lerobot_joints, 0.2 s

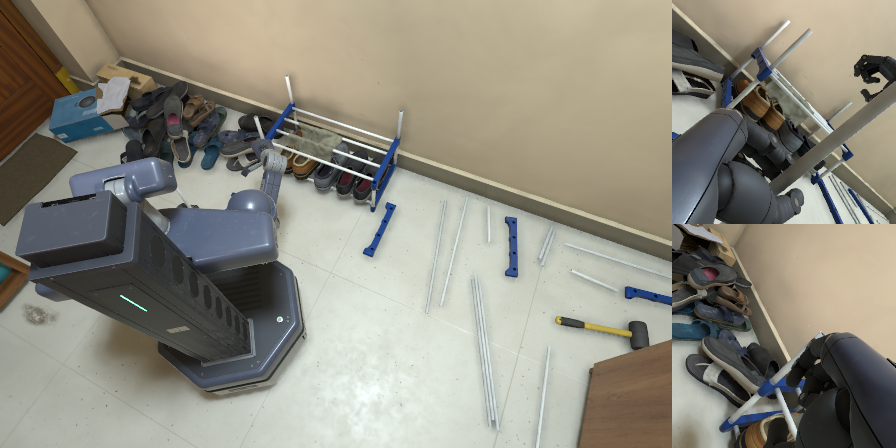R joints -32 19 51 106 20 -73 -39, 539 -198 373, 32 11 -94, 90 28 34, 18, tips 17 23 107, 17 70 108, 6 43 74, -10 41 66, -21 39 60. L joints 30 27 -27 22 106 -93 -47, 430 104 216, -39 -92 -2, -92 39 -8, 6, tips 16 -32 123, 21 -55 125, 5 -50 122, -12 -52 121, -28 -55 109. Torso joints 41. Base. Camera -473 -378 1586, 48 -4 -88, -18 -98 -5
{"right_j1.pos": -32.0, "right_j2.pos": 18.9, "right_j3.pos": 51.1, "right_j4.pos": 106.4, "right_j5.pos": 20.3, "right_j6.pos": -73.0, "right_j7.pos": -38.9, "right_grip.pos": 19, "right_thumb_x.pos": 17.0, "right_thumb_y.pos": 23.5, "right_thumb_z.pos": 106.6, "right_index_x.pos": 16.9, "right_index_y.pos": 70.4, "right_index_z.pos": 108.0, "right_middle_x.pos": 6.0, "right_middle_y.pos": 43.4, "right_middle_z.pos": 73.9, "right_ring_x.pos": -9.7, "right_ring_y.pos": 40.7, "right_ring_z.pos": 66.3, "right_little_x.pos": -21.1, "right_little_y.pos": 39.1, "right_little_z.pos": 59.6, "left_j1.pos": 29.6, "left_j2.pos": 27.2, "left_j3.pos": -27.3, "left_j4.pos": 21.7, "left_j5.pos": 106.4, "left_j6.pos": -92.9, "left_j7.pos": -47.0, "left_grip.pos": 6, "left_thumb_x.pos": 16.0, "left_thumb_y.pos": -31.7, "left_thumb_z.pos": 123.0, "left_index_x.pos": 21.0, "left_index_y.pos": -54.7, "left_index_z.pos": 125.1, "left_middle_x.pos": 5.4, "left_middle_y.pos": -49.9, "left_middle_z.pos": 121.9, "left_ring_x.pos": -11.7, "left_ring_y.pos": -52.0, "left_ring_z.pos": 121.0, "left_little_x.pos": -28.1, "left_little_y.pos": -55.4, "left_little_z.pos": 108.9, "t1.pos": 41.3, "forward.pos": 0.0, "left.pos": 0.0, "turn_left.pos": 0.0}

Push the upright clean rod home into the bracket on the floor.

{"right_j1.pos": -32.0, "right_j2.pos": 18.9, "right_j3.pos": 51.1, "right_j4.pos": 106.4, "right_j5.pos": 20.3, "right_j6.pos": -72.9, "right_j7.pos": -38.9, "right_grip.pos": 19, "right_thumb_x.pos": 16.7, "right_thumb_y.pos": 24.3, "right_thumb_z.pos": 106.8, "right_index_x.pos": 16.9, "right_index_y.pos": 70.3, "right_index_z.pos": 108.0, "right_middle_x.pos": 6.0, "right_middle_y.pos": 43.7, "right_middle_z.pos": 73.3, "right_ring_x.pos": -9.8, "right_ring_y.pos": 40.7, "right_ring_z.pos": 65.8, "right_little_x.pos": -20.9, "right_little_y.pos": 39.0, "right_little_z.pos": 59.6, "left_j1.pos": 29.5, "left_j2.pos": 27.2, "left_j3.pos": -27.3, "left_j4.pos": 21.6, "left_j5.pos": 106.4, "left_j6.pos": -92.9, "left_j7.pos": -47.0, "left_grip.pos": 19, "left_thumb_x.pos": 15.0, "left_thumb_y.pos": -29.7, "left_thumb_z.pos": 124.0, "left_index_x.pos": 21.0, "left_index_y.pos": -64.0, "left_index_z.pos": 125.3, "left_middle_x.pos": 4.4, "left_middle_y.pos": -63.0, "left_middle_z.pos": 124.9, "left_ring_x.pos": -12.6, "left_ring_y.pos": -64.2, "left_ring_z.pos": 121.5, "left_little_x.pos": -28.1, "left_little_y.pos": -64.4, "left_little_z.pos": 108.9, "t1.pos": 41.3, "forward.pos": 0.0, "left.pos": 0.0, "turn_left.pos": 0.0}
